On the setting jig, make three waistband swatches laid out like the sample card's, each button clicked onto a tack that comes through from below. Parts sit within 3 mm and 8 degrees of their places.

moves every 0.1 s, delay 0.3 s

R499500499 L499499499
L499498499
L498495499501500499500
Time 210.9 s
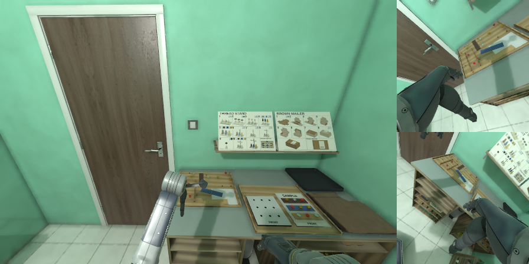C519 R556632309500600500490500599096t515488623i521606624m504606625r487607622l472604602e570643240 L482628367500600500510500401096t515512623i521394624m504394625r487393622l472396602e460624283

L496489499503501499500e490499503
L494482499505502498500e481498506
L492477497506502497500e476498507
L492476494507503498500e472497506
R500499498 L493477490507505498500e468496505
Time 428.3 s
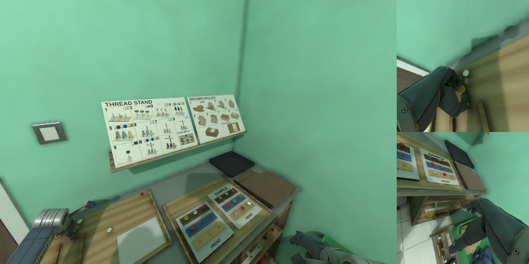C519 R582632313503600505521494598096t515488623i521606624m504606625r487607622l472604602e568644239 L360658351500600500573500432006t518469606i518438607m507457573r490460565l479461558e397621257

L545480502500510500500i501507497m500500497r500500497l500500498e503503501
L552489503500510500500e507506503
L555494503500510500500m500500497r500499497l500500498e509507504
L554497502500510499500e510506505
L554498503500510499500m500500497r500499498l500499498e510505506
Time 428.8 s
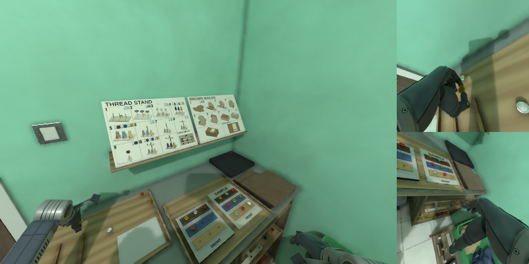C519 R582632313503600505521494598096t515488623i521606624m504606625r487607622l472604602e569644240 L373645352500600500564500423005t518468606i518439608m507456568r490460560l479460554e396620257

L554499503500510500500e510505508
L554499503500510500500e510504510
L554499503500510500500m500499499r500499499l500499499e510502512
L554500503500510500500e510501513
L554500503500510499500e511500515
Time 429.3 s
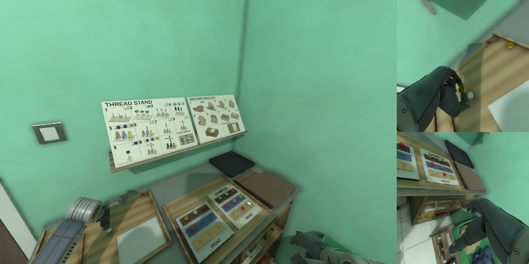C519 R582632313503600505521495598096t515488623i521606624m504606625r487607622l472604602e568644239 L403644354500600500548500412005t518468606i518439608m507456564r490459557l478459552e401624259

L554499502500510499500r499498499e512499516
L553499502500510500500e512497518
L553499503500510500500e513496520
L554499503500510500500e515495521
L554499503500510500500e517494521
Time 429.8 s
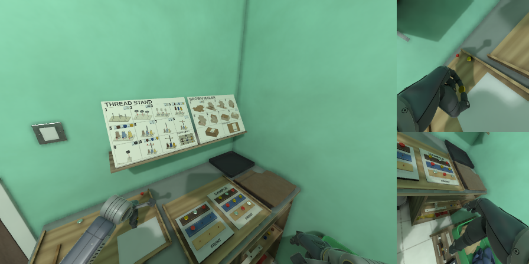C519 R582632312503600505521495598096t515488623i521606624m504606625r487607622l472604602e568644239 L434644356500600500530500405005t518468606i518439608m507455563r490458556l478458551e407624267

L553499503500510499500e518494521
L553499502500510499500e520493521
L553500502500510500500e522492521
L553499503501510500500e524490521
L553500503501510499500e525490519
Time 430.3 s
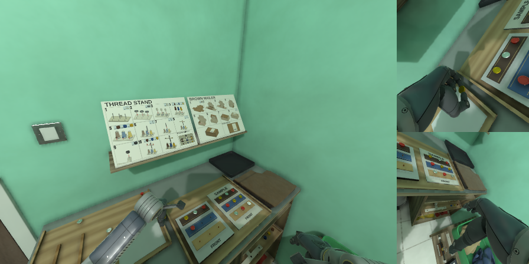C519 R582632312503600505521495598096t515488623i521606624m504606625r487607622l472604602e568644239 L464644358500600500511500401005t518468606i518439608m507455563r490457555l478458551e416621278

L552501502500510499500e526490518
L547503502500510500500
L533508501501509500500
L519512500501507499500
L507509499500504499500
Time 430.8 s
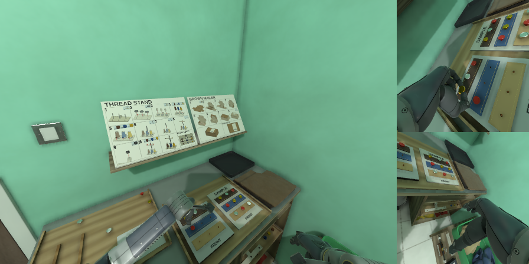C519 R582632312503600505521494598096t515488623i521606624m504606625r487607622l472604602e568644239 L491644359500600500493500400005t518468606i518439608m507455563r490457555l478458551e430616289

hold
L499500499
hold
hold
hold
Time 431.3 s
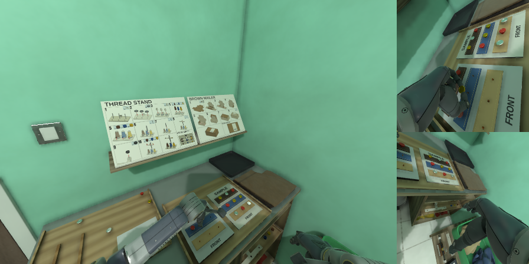C519 R582632312503600505521495598096t515488623i521606624m504606625r487607622l472604602e569643239 L504648360500600500481500402005t518468606i518439608m507455563r490457555l478458551e435615291

L498499499
L497499499
hold
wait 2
L500504498
L501509497
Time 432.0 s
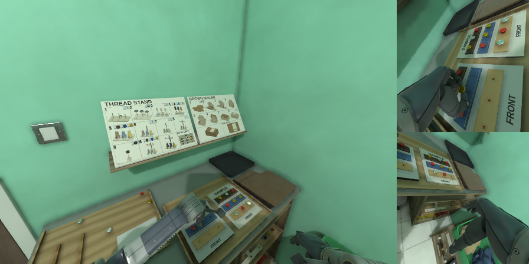C519 R582632312503600505521495598096t515488623i521606624m504606625r487607622l472604602e568643239 L503648360500600500481500402005t518468606i518439608m507455563r490457555l478458551e435616291

L501510498
L500508498t501496499i501506497
L499505499t500499499i500502499
L499502499t500501500i500499500
Lt500502500i500498500
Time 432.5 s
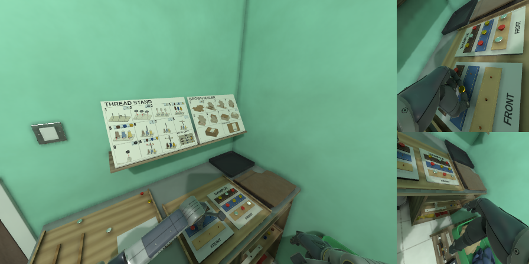C519 R582632312503600505521495598096t515488623i521606624m504606625r487607622l472604602e568643239 L504652359500600500481500402006t518468606i518439608m507455563r490457555l478458551e435617290

Lt500504501i500497500
Lt499505501i499496499
Lt499505500i499495500m500501505r500502504l501502504
Lt499503499m500500506l500501503
L499498499i500498500m500500507r500502507l501502506
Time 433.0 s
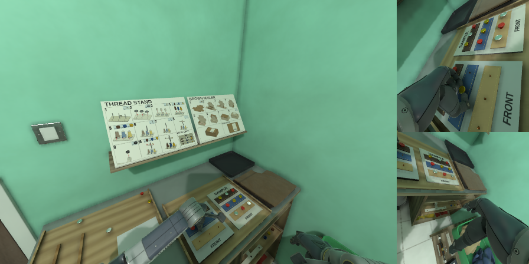C519 R582632312503600505521495598096t515488623i521606624m504606625r487607622l472604602e568643239 L504653359500600500481500402010t518471607i518436608m507455563r490457555l478458551e435618289

L498489499m500500506r500500504l500501503
L493480499m500501505r500500502l500500503
L478480498r500500502l500500502e484495499
L462485496e473500492
L452492495r500500502
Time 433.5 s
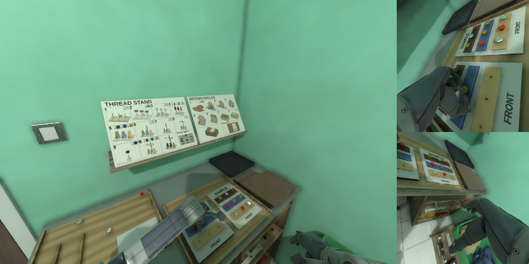C519 R582632312503600505521495598096t515488623i521606624m504606625r487607622l472604602e568643239 L503650359500600500481500402016t517475606i517431608m507456572r490459562l478460556e435617290

L449497495r500500502l501500501
L448498495
L448499495r500501501e473507477
L448500495e474505477
L448500495e478504477
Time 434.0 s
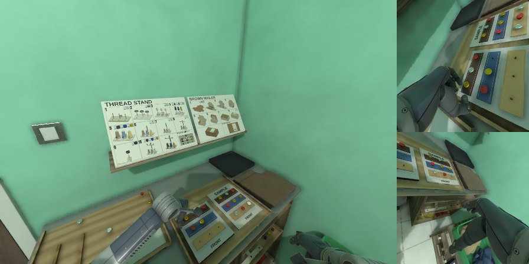C519 R582632312503600505521495598096t515488623i521606624m504606625r487607622l472604602e568644239 L480645358500600500481500402016t517475606i517431608m507457574r490459565l478460559e421619283

L448500495l500501501e481504477
L448499496500499500500e482502478
L448499496e484501480
L448500495e485500481
L449500495e486499482
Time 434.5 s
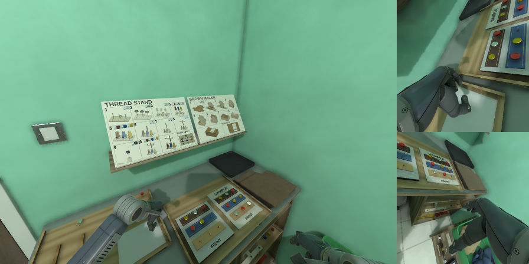C519 R582632312503600505521495598096t515488623i521606624m504606625r487607622l472604602e568644239 L451645355501600500481500402016t517475606i517431608m507457574r490460566l478461560e408623270

L448499496e487497485
L448499495e488496487
L449500495e489495488
L451503496e490495490
L456507496e492496492
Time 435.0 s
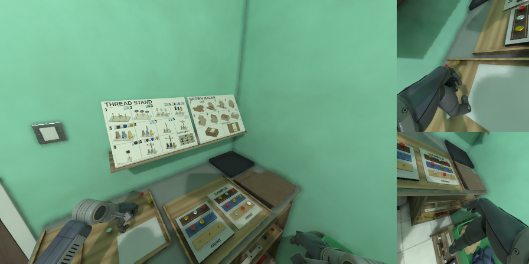C519 R582632313503600505521494598096t515488623i521606624m504606625r487607622l472604602e569643239 L422645353501600500482500402016t517475606i517431608m507457574r490460566l478461560e400623259

L470512497
L484515498
L494511498
hold
hold
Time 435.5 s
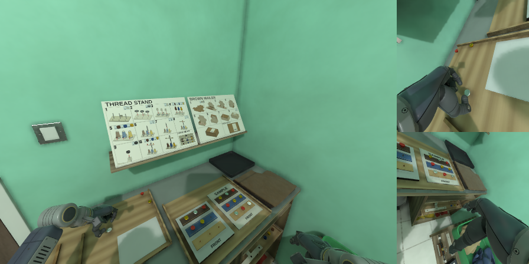C519 R582632313503600505521494598096t515488623i521606624m504606625r487607622l472604602e569643240 L400649352501600500482500402016t517475606i517431608m507457574r490460566l478461560e396621253

hold
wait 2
L502499500
hold
L501499499
hold
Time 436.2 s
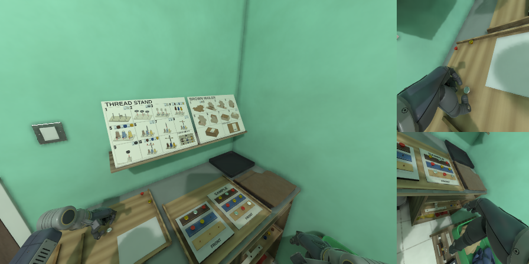C519 R582632313503600505521494598096t515488623i521606624m504606625r487607622l472604602e569644240 L399651352500600500482500402016t517475606i517431608m507457574r490460566l478461560e396622253

hold
L500506501
L500513502
L501514501
L501512500t500496500i500504500
L500507499i500505500
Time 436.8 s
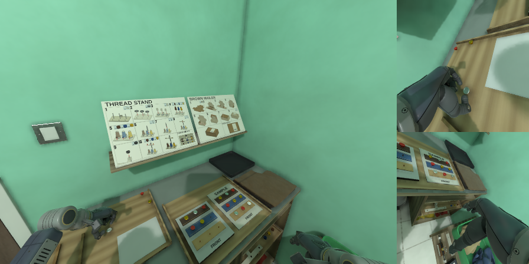C519 R582632313503600505521494598096t515488623i521606624m504606625r487607622l472604602e569644240 L399652352500600500482500402016t517475606i517431608m507457574r490460566l478461560e396622253

L500503499t501496500i501505500
L500501499i501505500
Lt500498500i500505500
Lt500498500i500505500
Lt500501500i500501500
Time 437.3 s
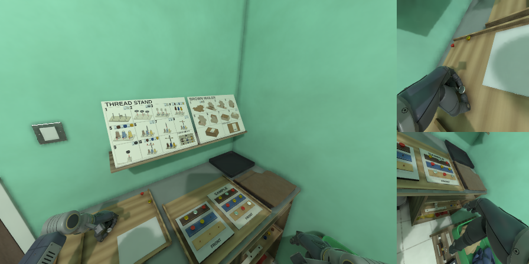C519 R582632313503600505521494598096t515488623i521606624m504606625r487607622l472604602e569644239 L399658353500600500482500402010t517471606i518435608m507457574r490460566l478461560e398624252

Lt500498499i500503499m500500499r500500499l501499499
Lt500495497i501505497m500500497r500500497l501500497
L500499498t500494497i501506497l501500497
L501490498t501494498i502507497m500500497r500500497l501500497
L504479499i501507498m500500497r500500497l501499497
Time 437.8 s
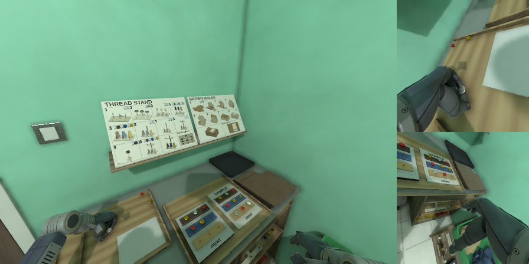C519 R582632313503600505521494598096t515488623i521606624m504606625r487607622l472604602e569644240 L399658353500600500482500402008t517471606i518438608m507457574r490460566l479461560e398624252

L517473498m500500497
L531473496i501507497m500500497r500500497l500500498e498496504
L542479495m500500497r500499497l500500498e501499504
L549487494
L552494493m500500497r500499498l500499498
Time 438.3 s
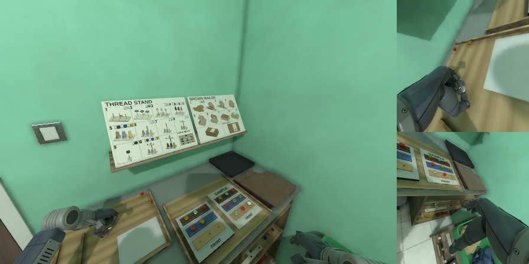C519 R582632313503600505521494598096t515488623i521606624m504606625r487607622l472604602e569644239 L401652352500600500482500402005t518468606i518439608m507457569r490460561l479460555e397623253

L551497493
L551498493
L552499494m500499499r500499499l500499499e511503513
L552499494e511501515
L551499493500501500500e513501516
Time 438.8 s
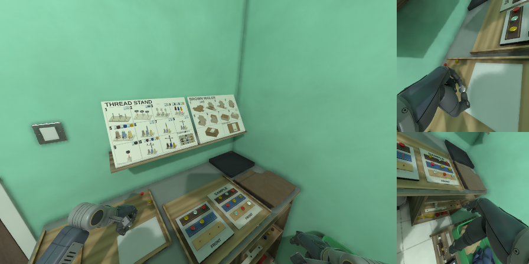C519 R582632313503600505521495598096t515488623i521606624m504606625r487607622l472604602e568644239 L426644349500600500482500402005t518468606i519439608m507457565r490459558l479460552e401625256

L551500493m500499499r499499499e515501518
L552500493e517500520
L552499493e519498522
L551499493e520496523
L551500493e522495524
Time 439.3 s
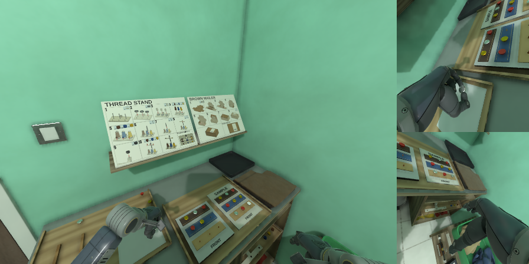C519 R582632313503600505521495598096t515488623i521606624m504606625r487607622l472604602e568644239 L458644346500600500481500402006t518468606i519439608m507456563r490458556l478459551e409627265

L550500494
L548501494
L544503494
L531509495
L517513497
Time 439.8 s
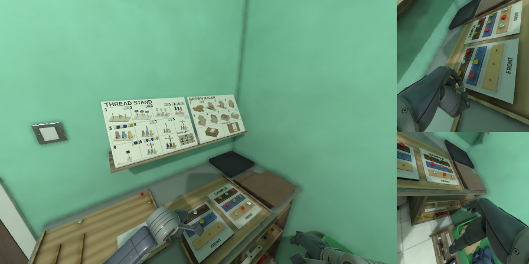C519 R582632312503600505521495598096t515488623i521606624m504606625r487607622l472604602e568644239 L487644342500600500481500402006t518468606i519439608m507455562r490458556l478459551e421624278

L507509498
hold
hold
hold
hold
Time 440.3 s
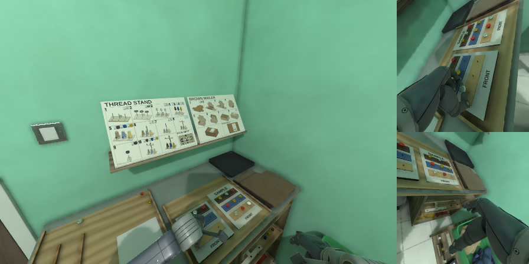C519 R582632312503600505521495598096t515488623i521606624m504606625r487607622l472604602e568644239 L501648341500600500481500402006t518468606i519439608m507455562r490458556l478459551e430624282

hold
L498499499
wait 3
L499504499
L499509498
L500510498e497502497
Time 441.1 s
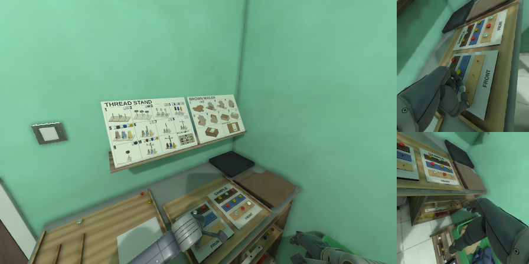C519 R582632312503600505521495598096t515488623i521606624m504606625r487607622l472604602e568644239 L501648340500600500481500402006t518468606i519439608m507455562r490458556l478459551e429624281

L500508499t500497498i500506497r500499500
L499505499t500499499i500502499r500499500
L499502499t500501500i500499500r500501500
Lt500502500i500498500r500501500
L500500499t500504500i500497500
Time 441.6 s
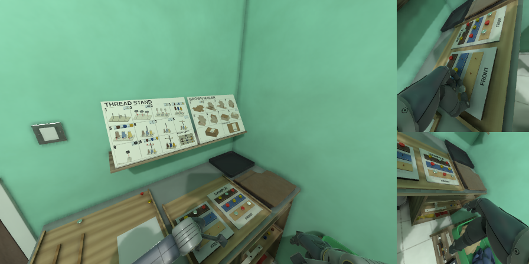C519 R582632312503600505521495598096t515488623i521606624m504606625r487607622l472604602e568644239 L501652340500600500481500402006t518468606i518439608m507455562r490458556l478459551e429625280

Lt500505500i500496499
Lt499505500i499495499m500501505r500500503l500500503
Lt499503500m500502507r500501504l500501503
L499498499m500501509r500501507l501502506
L497489499
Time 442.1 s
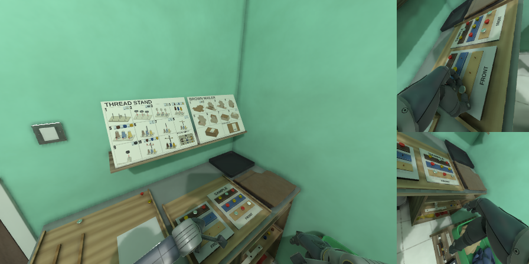C519 R582632312503600505521495598096t515488623i521606624m504606625r487607622l472604602e568644239 L501653340500600500481500402012t518472606i518435608m507455562r490458556l478459551e429626280

L492480500m500500504r500501504l500500503
L477479503500499500500r500500502l500500502
L460485505500498500500m499500502r500500502
L450492507500497500500e473502484
L447497507500497500500l501500501e473502481
